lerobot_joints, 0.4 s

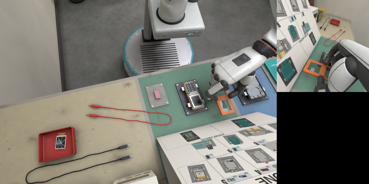R joints -22 12 105 -70 76 114, 649 61 50, 38 2 -93, 11 -99 2, 25, tips 24 35 155, 23 99 157, 9 63 93, -14 60 83, -31 58 75. Torso joints 301. Camera 797 -280 605, -35 5 -94, 11 99 1
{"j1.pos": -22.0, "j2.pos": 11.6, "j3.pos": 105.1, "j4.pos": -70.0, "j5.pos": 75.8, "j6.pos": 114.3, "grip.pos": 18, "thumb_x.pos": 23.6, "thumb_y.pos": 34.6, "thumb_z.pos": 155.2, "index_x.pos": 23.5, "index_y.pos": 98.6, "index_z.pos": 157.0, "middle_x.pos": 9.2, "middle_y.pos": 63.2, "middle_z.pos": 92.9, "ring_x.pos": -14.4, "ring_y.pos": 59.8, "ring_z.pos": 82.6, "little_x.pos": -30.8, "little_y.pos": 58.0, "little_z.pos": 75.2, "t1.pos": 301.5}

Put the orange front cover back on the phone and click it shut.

{"j1.pos": -14.5, "j2.pos": 3.5, "j3.pos": 114.2, "j4.pos": -69.0, "j5.pos": 67.6, "j6.pos": 112.8, "grip.pos": 7, "thumb_x.pos": 24.2, "thumb_y.pos": 44.1, "thumb_z.pos": 152.2, "index_x.pos": 25.2, "index_y.pos": 89.1, "index_z.pos": 154.0, "middle_x.pos": 9.2, "middle_y.pos": 63.1, "middle_z.pos": 90.4, "ring_x.pos": -14.5, "ring_y.pos": 60.4, "ring_z.pos": 80.8, "little_x.pos": -30.7, "little_y.pos": 59.1, "little_z.pos": 73.6, "t1.pos": 301.4}
